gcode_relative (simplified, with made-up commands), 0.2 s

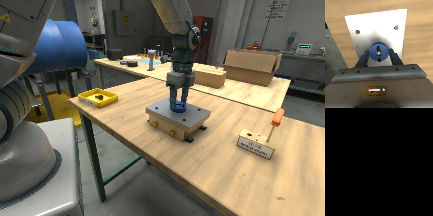R 524 80 96, -1 1 -100, 93 36 0, 60. Base. Camera 216 -352 342, 43 78 -46, 88 -47 4

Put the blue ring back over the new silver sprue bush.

G91 G1 X-2.6 Y4.4 Z12.3 A1.8 B0.7 C0.2 S26.4
